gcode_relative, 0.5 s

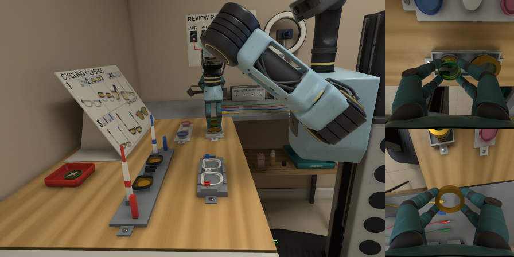R 434 -220 126, 0 0 -100, 100 9 0, 37, tips 18 -27 131, 19 27 131, -19 28 131, -19 -28 131. L 383 -7 51, 0 0 -100, 22 -98 0, 25, tips 19 20 131, 19 -21 131, -19 -21 131, -19 21 131. Base. Camera 211 766 290, 30 -90 -31, -95 -29 -6

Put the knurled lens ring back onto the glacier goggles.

T1 G91 G1 X0.0 Y0.0 Z0.0 A0.0 B0.0 C0.0 S22.3
T2 G91 G1 X0.5 Y0.2 Z-1.5 A0.0 B0.0 C0.0 S10.2
T2 M100 (thumb) 0.2 4.4 1.3
T2 M100 (index) 0.0 -4.5 1.3
T2 M100 (middle) 0.0 -4.8 1.1
T2 M100 (ring) 0.0 5.8 1.2
